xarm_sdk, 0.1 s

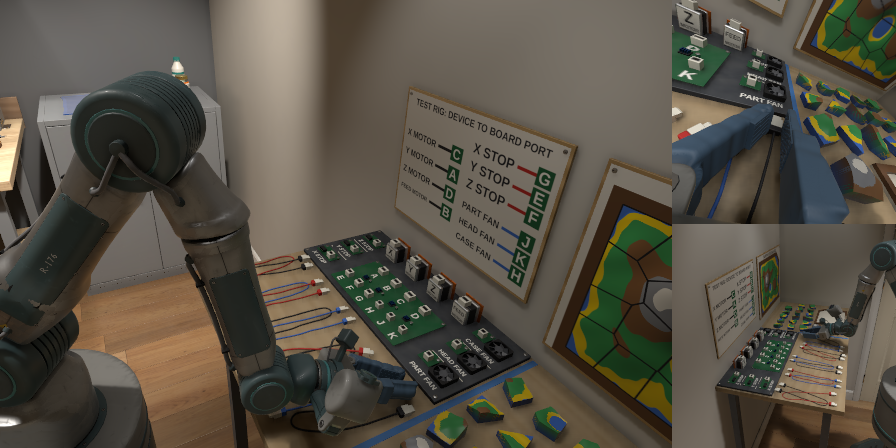R 614 2 31, 92 18 -34, 24 -96 13, 15. Base. Camera 431 -500 628, 9 87 -49, 100 -8 5
arm.set_servo_cartesian([613.6, 1.6, 30.8, 159.6, -68.5, 33.0])
arm.set_gripper_position(140)
base.move(0.0, 0.0, 0.0)

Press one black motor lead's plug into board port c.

arm.set_servo_cartesian([632.7, 6.4, 56.9, 148.3, -66.9, 47.9])
arm.set_gripper_position(0)
base.move(0.0, 0.1, 0.0)
